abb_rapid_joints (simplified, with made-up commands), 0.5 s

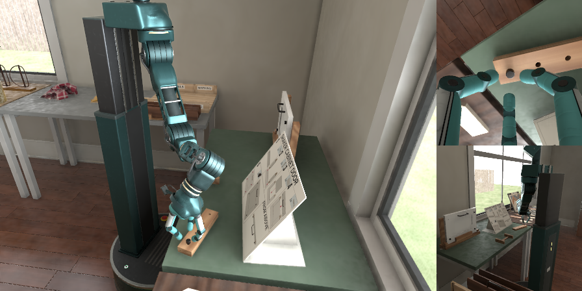R joints 44 39 66 -41 -104 -97, 389 -397 69, 0 0 -100, 74 68 0, 35, tips 0 -26 152, 22 13 152, -22 13 153. Torso joints 656. Base. Camera 688 -969 712, -30 83 -47, 94 35 2
MoveAbsJ [44.1,38.7,66.3,-41.3,-103.7,-97.3], v10, fine, tool0;
g_MoveTo 34.9;
Set_thumb [0.0,-25.7,152.2];
Set_index [22.2,12.8,152.3];
Set_middle [-22.4,12.9,152.6];
Set_torso [656.4];
Set_base [0.0,0.0,0.0];

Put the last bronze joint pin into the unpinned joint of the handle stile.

MoveAbsJ [44.0,38.5,65.1,-41.0,-102.7,-96.2], v20, fine, tool0;
g_MoveTo 35.1;
Set_thumb [0.0,-25.6,152.2];
Set_index [22.7,13.1,152.1];
Set_middle [-22.5,12.5,152.6];
Set_base [0.3,0.0,0.0];
